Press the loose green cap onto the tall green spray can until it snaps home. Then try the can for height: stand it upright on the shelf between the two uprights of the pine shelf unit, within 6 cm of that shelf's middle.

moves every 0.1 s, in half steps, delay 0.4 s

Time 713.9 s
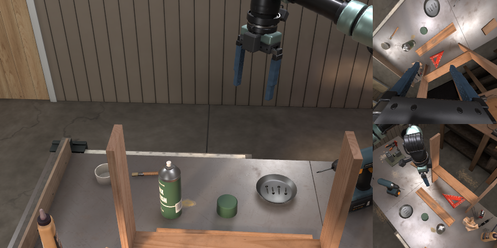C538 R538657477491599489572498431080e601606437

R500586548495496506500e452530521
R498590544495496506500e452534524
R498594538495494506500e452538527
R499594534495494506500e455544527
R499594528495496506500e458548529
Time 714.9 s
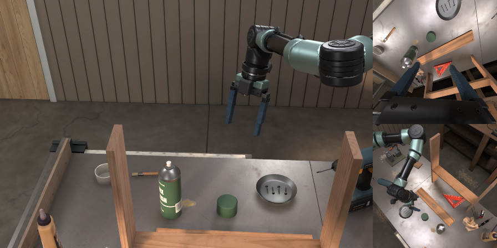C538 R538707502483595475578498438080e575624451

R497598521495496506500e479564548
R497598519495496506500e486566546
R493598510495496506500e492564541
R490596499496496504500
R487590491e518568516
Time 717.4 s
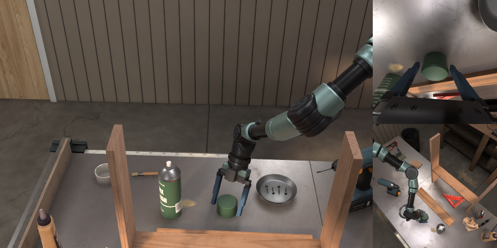C538 R529781501477591465583500444080e574672476

hold
hold
hold
hold
hold
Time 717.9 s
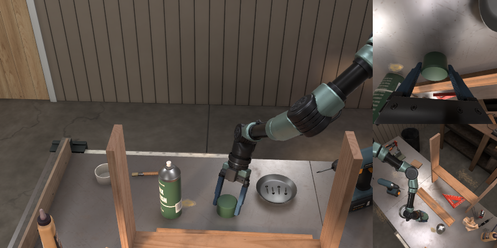C538 R529781500476590465583500444063e574673476

R500484500500500500497
R500462500
R499438499
R500418500e489452461
R500404500e487442461
R500398500e491440459
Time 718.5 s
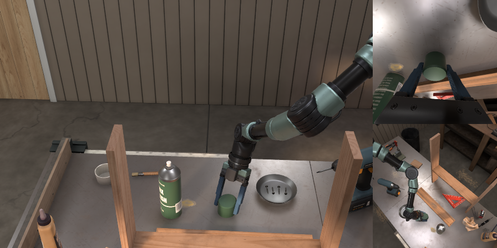C538 R529778501476590465583500444058e574671474

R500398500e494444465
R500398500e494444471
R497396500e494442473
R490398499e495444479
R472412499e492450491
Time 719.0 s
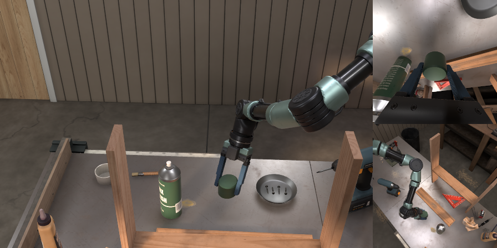C538 R529754501476590465583500444058e571656463

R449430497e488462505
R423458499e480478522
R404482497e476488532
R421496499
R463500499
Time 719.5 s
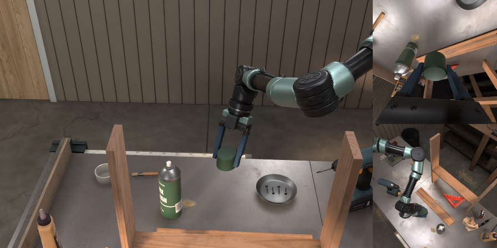C538 R525727500476590465583500444056e569642459

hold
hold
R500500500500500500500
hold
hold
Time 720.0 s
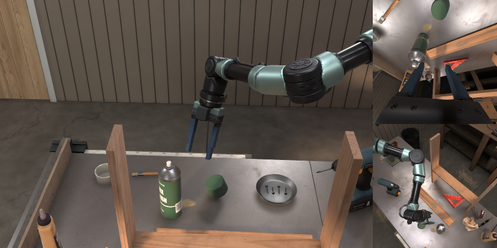C538 R507723500477591464583500444055e565641465

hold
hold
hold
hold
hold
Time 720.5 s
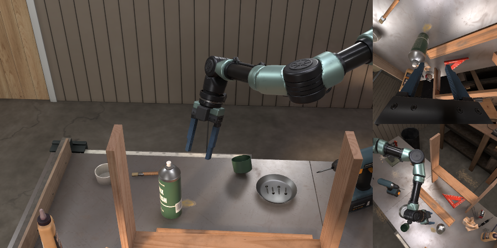C538 R507723500477591465583500444055e565641465

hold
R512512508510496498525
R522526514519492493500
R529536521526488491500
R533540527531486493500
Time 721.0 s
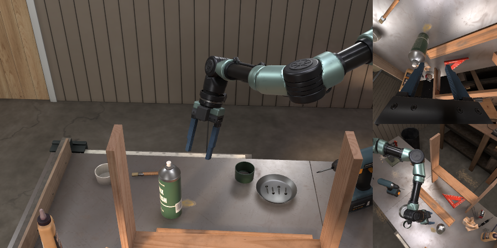C538 R508723500477591465583500444055e565641465

R534542528534486492500
R535544526532486491500e532534473
R535544526532488491500
R535542526532486491500
R535540526534486492500
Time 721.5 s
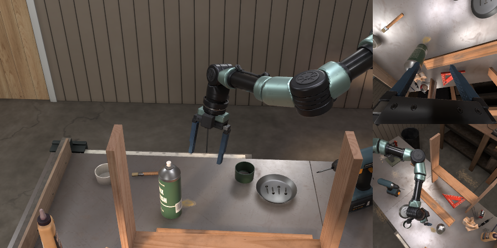C538 R515732505485597483588506453080e572650459

R537542528534486492500
R535542526532486491500
R535542526532486491500e543542491
R534542528532486491500
R535540526532488491500
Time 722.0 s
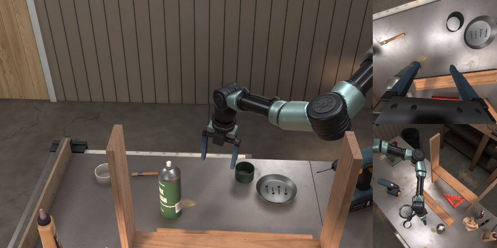C538 R525744512493599513594511468080e583662453

R535540526532488491500
R534540525532486491500
R535540526535486491500
R534538528534486492500
R533538527532486491500
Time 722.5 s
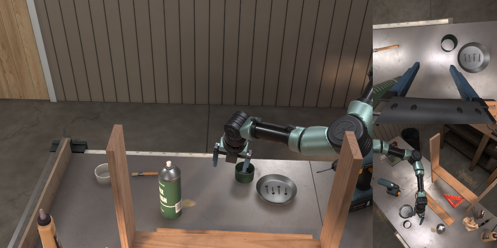C538 R534755520498591542598510484080e596675453

R532538524531486490500
R528532520526488491500
R521524516520492496500
R512514508510496498500
hold
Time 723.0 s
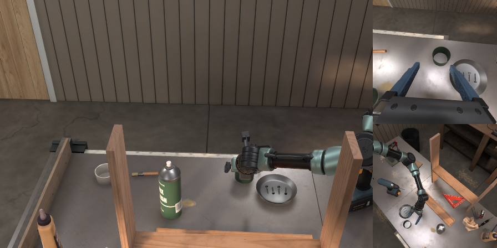C538 R544766527497573568600504500080e610688459

R500500500
hold
R500502503
R501508514496498499500e494496500
R500518527493494499500e493500505
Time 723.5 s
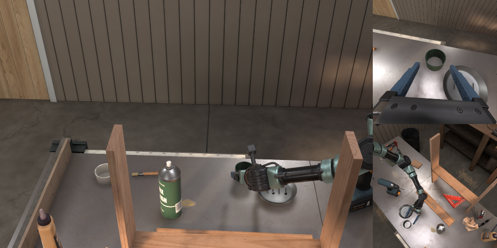C538 R548770530495564577600500506080e613691463

R498530538492494500500
R497538545492494500500
R498536538
R497526524499498499500
R498514511
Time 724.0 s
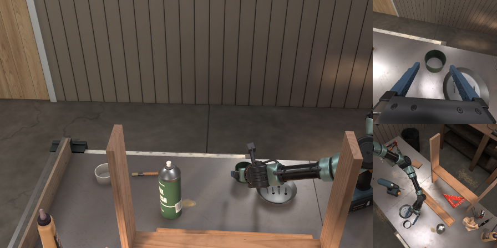C538 R548772533494566574600500508080e612691464

hold
hold
R501500499499500501476
hold
hold
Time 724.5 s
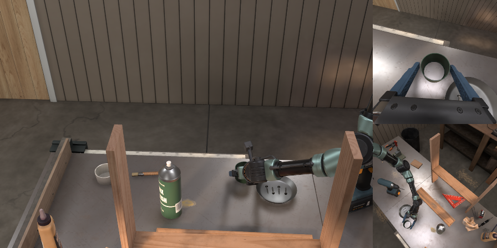C538 R547780542493569572599500510080e609694471

hold
hold
hold
hold
R499486499489500498497
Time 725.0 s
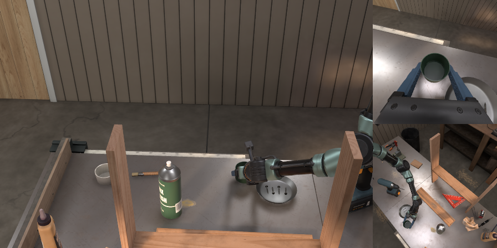C538 R547780542492570571599500510060e609694470

R498470496474500496500
R500460492469500496500
R501458487466500496500
R499464477463500496500
R497472468463500496500
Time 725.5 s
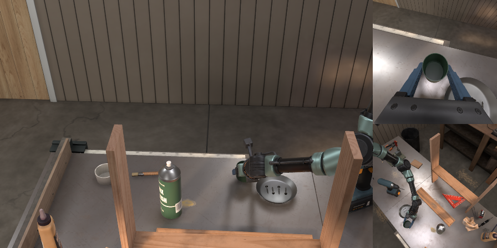C538 R547777541493576564599500510058e607691466

R495482461463502496500e457470494
R493490456462502498500e455472503
R493496456462502498500e457478509
R495500458463504496500
R495500455463504496500
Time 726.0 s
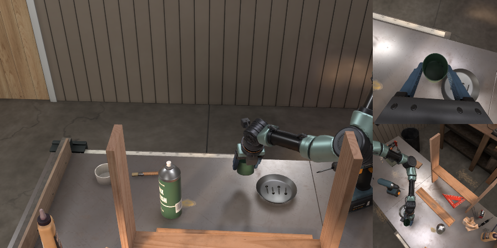C538 R546768534496594535600500509057e597682460

R495500455462502498500
R495502455462502498500
R495502455463504496500
R495500455463504496500
R493500456463504499500e467488537
